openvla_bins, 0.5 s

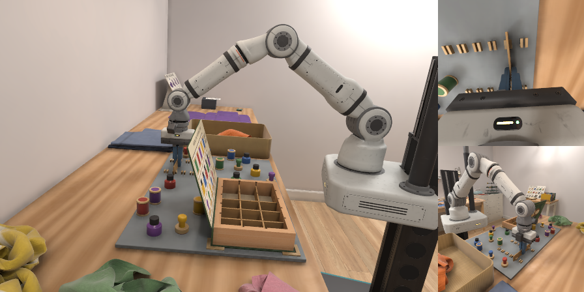R -147 59 1070, -6 96 29, -100 -7 2, 3. Camera 402, 7 -96 -29

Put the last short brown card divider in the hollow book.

129 107 122 128 129 129 0
